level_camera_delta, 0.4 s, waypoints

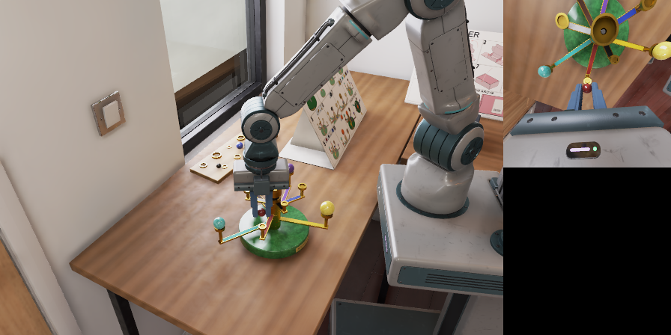R 2 596 675, 0 100 0, 100 0 2, 17. Base. Camera 758, -2 58 81, 100 3 0

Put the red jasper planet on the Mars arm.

R501505498500500500483 B500500500
